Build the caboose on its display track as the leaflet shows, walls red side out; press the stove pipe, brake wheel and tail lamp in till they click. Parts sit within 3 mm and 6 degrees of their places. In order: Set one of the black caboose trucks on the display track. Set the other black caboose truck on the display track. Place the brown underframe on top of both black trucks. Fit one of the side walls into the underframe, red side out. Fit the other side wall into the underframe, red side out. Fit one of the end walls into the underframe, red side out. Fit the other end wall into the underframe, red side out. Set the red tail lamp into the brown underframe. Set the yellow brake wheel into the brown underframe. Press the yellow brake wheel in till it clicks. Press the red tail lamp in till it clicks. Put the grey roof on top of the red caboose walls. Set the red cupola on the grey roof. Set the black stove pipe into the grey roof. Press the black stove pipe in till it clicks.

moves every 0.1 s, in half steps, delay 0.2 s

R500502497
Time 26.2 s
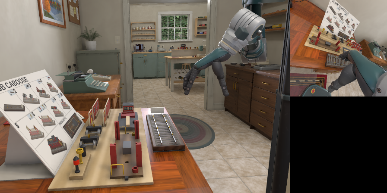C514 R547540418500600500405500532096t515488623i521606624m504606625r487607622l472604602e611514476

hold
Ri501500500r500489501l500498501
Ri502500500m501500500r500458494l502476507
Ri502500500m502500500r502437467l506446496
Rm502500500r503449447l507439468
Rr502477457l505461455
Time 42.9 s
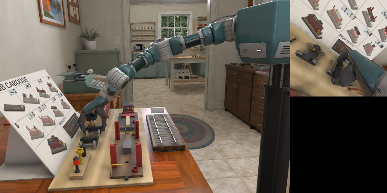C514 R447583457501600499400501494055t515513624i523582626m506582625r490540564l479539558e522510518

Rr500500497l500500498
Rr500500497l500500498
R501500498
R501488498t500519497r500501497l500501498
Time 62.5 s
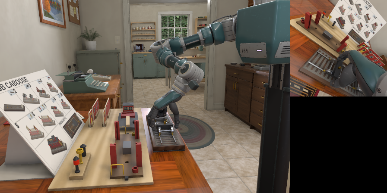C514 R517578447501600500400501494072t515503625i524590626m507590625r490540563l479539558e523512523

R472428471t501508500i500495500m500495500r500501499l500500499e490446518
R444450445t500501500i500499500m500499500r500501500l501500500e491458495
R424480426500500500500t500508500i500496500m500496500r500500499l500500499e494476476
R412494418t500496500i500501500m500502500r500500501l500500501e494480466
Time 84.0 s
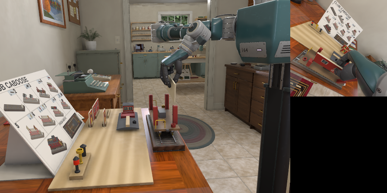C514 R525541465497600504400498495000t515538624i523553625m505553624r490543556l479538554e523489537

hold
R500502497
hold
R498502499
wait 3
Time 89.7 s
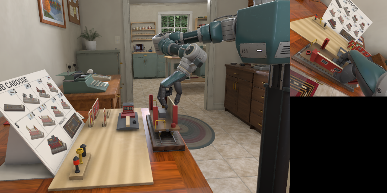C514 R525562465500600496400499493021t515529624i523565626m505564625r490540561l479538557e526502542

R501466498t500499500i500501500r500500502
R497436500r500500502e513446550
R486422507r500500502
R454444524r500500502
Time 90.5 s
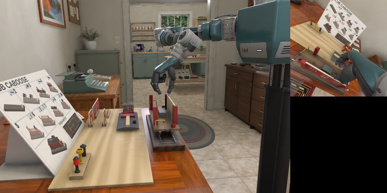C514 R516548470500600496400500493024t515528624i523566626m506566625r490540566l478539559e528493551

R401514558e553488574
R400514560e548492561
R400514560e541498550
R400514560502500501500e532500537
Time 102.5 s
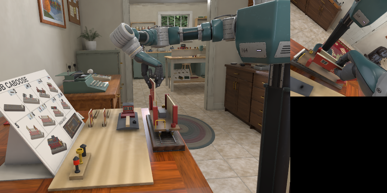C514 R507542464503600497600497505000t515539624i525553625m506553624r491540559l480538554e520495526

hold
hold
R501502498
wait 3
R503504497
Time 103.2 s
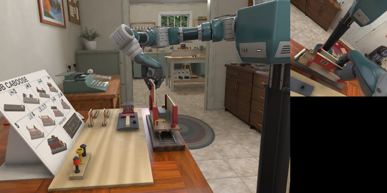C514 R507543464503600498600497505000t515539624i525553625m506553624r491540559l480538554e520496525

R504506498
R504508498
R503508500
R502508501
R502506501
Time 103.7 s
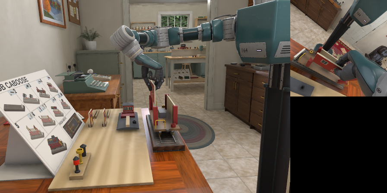C514 R508543464503600498600497505000t515539624i525553625m506553624r491540559l480538554e520496526

R502506501
R501506498
R503506497503500500500
R501506496504500501500
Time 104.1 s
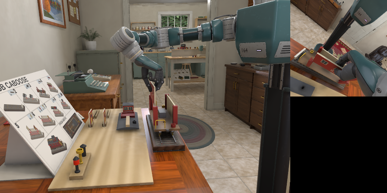C514 R508545464503600498600497505000t515539624i525553625m506553624r491540559l480538554e520497526

R501506496504500501500
R501506496504500501500
hold
hold
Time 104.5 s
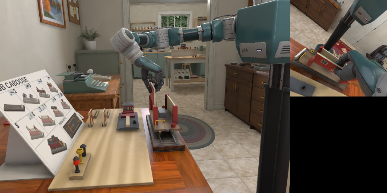C514 R507546464503600500600497505000t515539624i525553625m506553624r491540559l480538554e520497525

hold
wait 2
R503514497
R504528498502500501500
R504544498
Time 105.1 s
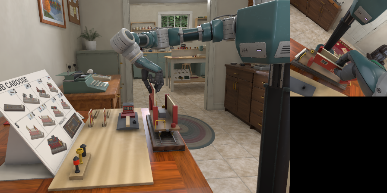C514 R507546464503600501600497505000t515539624i525553625m506553624r491540559l480538554e520497524

R503552497e504512519
R501554498
R501548498
R501536498
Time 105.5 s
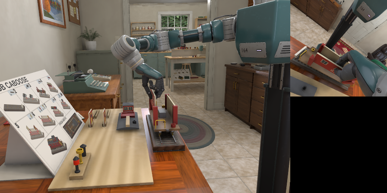C514 R508554464502600502600497505000t515539624i525553625m506553624r491540559l480538554e521500523

R501524498
R503512500
hold
hold
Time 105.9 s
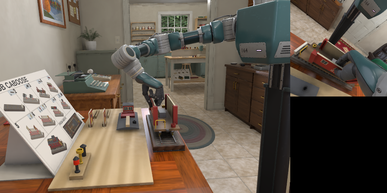C514 R508561464503600502600497504000t515539624i525553625m506553624r491540559l480538554e521503523

R501502498t502520492i497491496m499492495l500500501
Rt501507498i499497499m500497499l499500500
Rt500499500i500501500m500501500l501500500
Rt500499500i500501500m500501500l501500500
Rt500498500i500502500m500502500l501500500
Rt500498500i500502500m500502500
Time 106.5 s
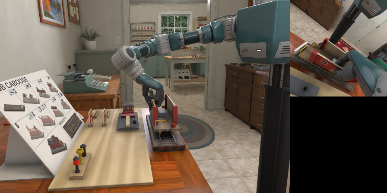C514 R508562464502600502600497504003t515537624i526554626m506554625r490540559l480538554e521504523

Rt500495500i500507500m500506500r500500501l500500501
Rt500492500i499510500m500509500r500500503l500500502
Rt500494500r500500504l500501504
Ri499505500m500505501r500500504
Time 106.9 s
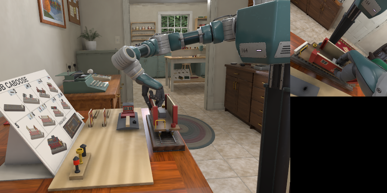C514 R508562464502600502600497505011t515533624i525559626m506559625r491540560l479538554e521504523

Rr499501503l500501503
R501494498t500499501i499501500m500502501r500500502
R501480498t500499500m500501500r500500502
R501458498t500499500l500500501
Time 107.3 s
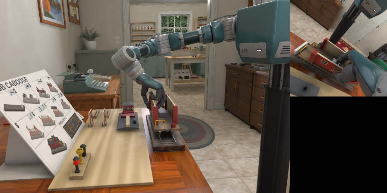C514 R508562464502600502600497505022t515528624i524565626m506565625r490540564l479539559e521504523

R501430498500502500500
R492426501500516500500e500460537
R475450508500542500500e504470551
R461482512501564498500e511482564
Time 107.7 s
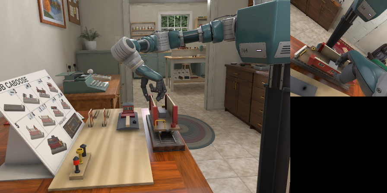C514 R507551464502600501600498503024t515527624i524566626m506566625r490540566l479539560e521501524

R455500517501574498500
R455506517500576500500
R456510515500576503500
R457510516500576503500
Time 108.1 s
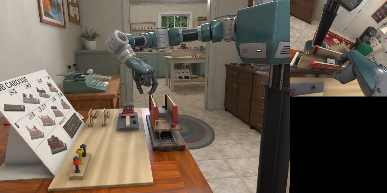C514 R501547466504600501594497467024t515527624i524566626m506566625r490540566l479539560e521497531

R456510515499576502500e524500570
R455508517499576502500e526496569
R457510516500574500500e528494566
R457510516502574501500e531494565
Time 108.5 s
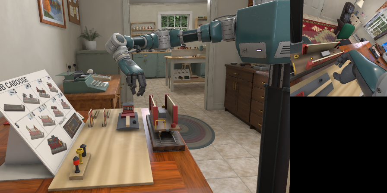C514 R490549470503600499560498420024t515527624i524566626m506566625r490540566l479539560e525498542

R457510516500576503500e531492563
R457508516500576503500
R456506515499576502500
R456508515502574501500
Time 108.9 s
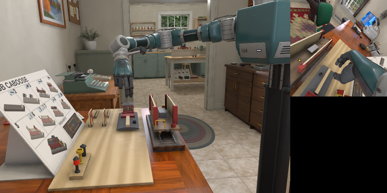C514 R481551474503600499511499401024t515527624i524566626m506566625r490540566l479539560e529497552

R457510514502574501500
R459508515502574501500e515480526
R459508515502576501500e510474519
R459508515502576501500
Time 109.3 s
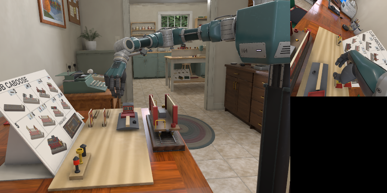C514 R471552477502600498460499408024t515527624i524566626m506566625r490540566l479539560e532495557

R460510513502576501500
R458508512503576500500
R458510512503574500500
R461516512503570500500
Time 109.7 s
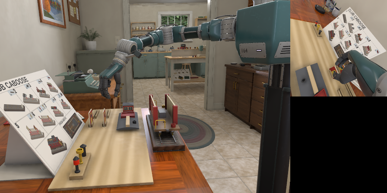C514 R462554481501600499419500441024t515527624i524566626m506566625r490540566l479539560e532491557

R466526513502562501500
R474538509503548500500e491510482
R485546506503530500500
R494544500502514501500
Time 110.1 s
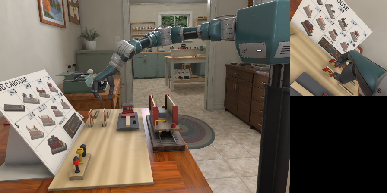C514 R454557484500600499402500483024t515527624i524566626m506566625r490540566l479539560e528492551

R503536500
R504522498
R504510498
hold
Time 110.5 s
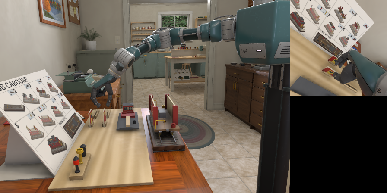C514 R453565484500600500400500492024t515527624i524566626m506566625r490540566l479539560e526495547

hold
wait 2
R503510500501502498500
R504520498
R504534498500502500500
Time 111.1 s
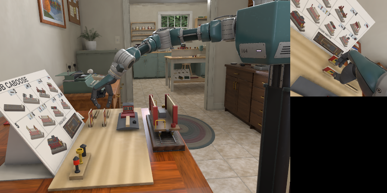C514 R453566484500600500400500492024t515527624i524566626m506566625r490540566l479539560e526496547

R504540498500502500500
R503542500500502500500
R503536497
R503524497
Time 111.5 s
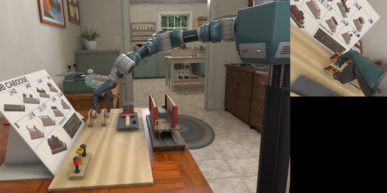C514 R453572484501600500400501494024t515527624i524566626m506566625r490540566l479539560e526499545

R504516498e505498512
hold
hold
hold
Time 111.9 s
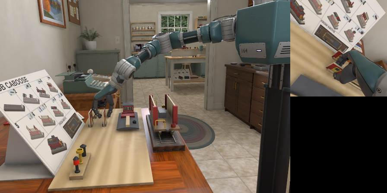C514 R453577484501600500400501494024t515527624i524566626m506566625r490540566l479539560e526501544

Rt500503500i500497500m500497500
Rt500505500i500494500m500495500
Rm500495500
Rt500504500i500494500m500495500
Rt500504500i500494500m500495500
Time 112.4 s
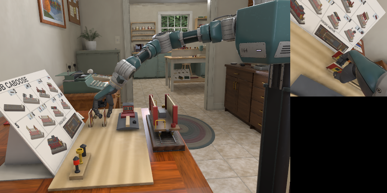C514 R453577484501600500400501494017t515530624i524562626m506563625r490540566l479539560e526501544

Rt500504500i500494500m500495500
Rt500504500i500494500m500495500
Rt500504500i500494500m500495500
Rt500504500i500497499m500495500
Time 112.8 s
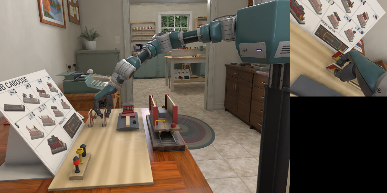C514 R453577484501600500400501494006t515535624i524555626m506557626r490540566l479539560e526501544

Rt501509497i498494498m500496498r500500499l500500499
Rt502520492i497490495m499493495r500500497l500500497
Rt503528486i496486493m499489492l501500497
Rt503526488r500500497
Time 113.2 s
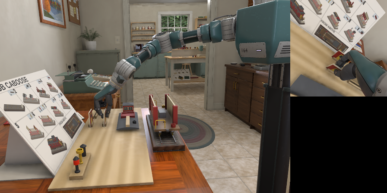C514 R453577484501600500400501494001t515537625i524553626m506553626r490540565l479539559e526501544

Rt503526488i496484493m499487493r500500497l501501497
Rt503525489
Ri499483493r500500497l500500498
Rm499488494r500500497l500500498
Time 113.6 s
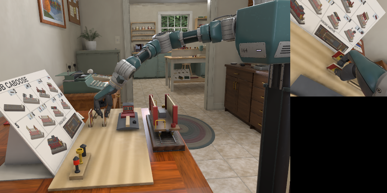C514 R453577484501600500400501494000t515539624i518553625m507553624r491540561l479540555e526501544

hold
Rt503526488i503488495m499490495l501499500
Rt503527488i503489496
hold
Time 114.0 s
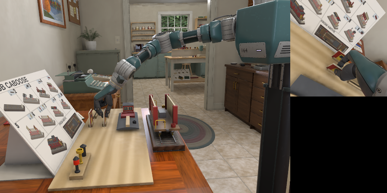C514 R453577484501600500400501494000t515538624i518552625m507552624r491540558l479540553e526501544

Rt502526488i500488495l501499501
Ri498486494
hold
hold
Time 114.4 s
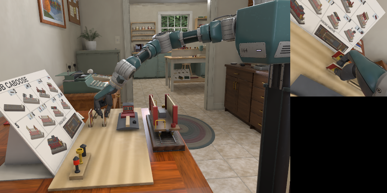C514 R453577484501600500400501494000t516539624i522553626m507553625r491540558l480538554e526501544

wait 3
R503488500
R501470498
R501440498
R504418498
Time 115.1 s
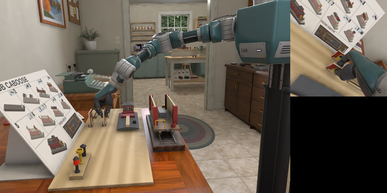C514 R453576484501600500400501494000t516539624i521553626m507553625r491540558l480538554e526500544

R506398500500498500500e512450536
R511394499500494500500
R534400500500478500500
R561416502502458501500
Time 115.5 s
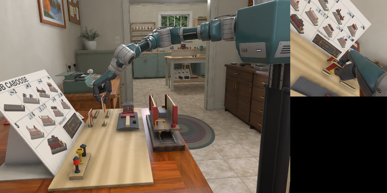C514 R453558484500600500400500493000t516539624i521554626m507553625r491540558l480538554e527494547

R586442504502442501500
R601470504502432504500
R607490504500426503500
R608494502500424503500
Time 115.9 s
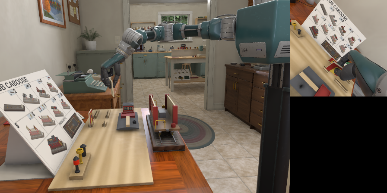C514 R466543485499600501407499464000t516539624i521554626m507553625r491540558l480538554e532487558

R608496502500424503500
R608498502502424504500
R607498504500426503500
R602498503502428501500
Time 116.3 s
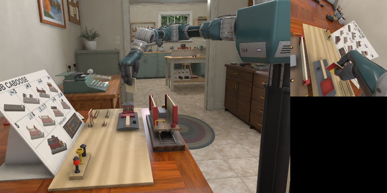C514 R487541486495600500437497422000t516539624i521554626m507553625r491540558l480538554e543487572

R592498502502436501500
R581498500502444501500
R565500500500454500500
R551502499500462500500
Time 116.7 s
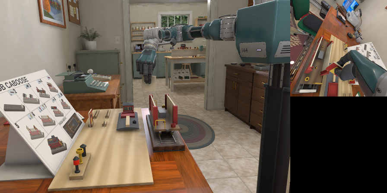C514 R506540488493600498480497402000t516539624i521554626m507553625r491540558l480538554e551488579

R533506499500474500500
R520508498500486500500
R510510498501494498500
hold
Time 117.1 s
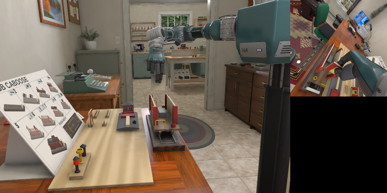C514 R515540488492600496503496400000t516539624i521554626m507553625r491540558l480538554e553489581

hold
hold
hold
R501508498498496499500
R501514498496494499500
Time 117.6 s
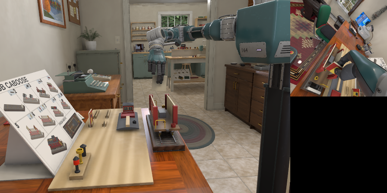C514 R516540488493600496505496400000t516539624i521554626m507553625r491540558l480538554e554489581

R501516498494492500500
R501514498496494502500
hold
hold
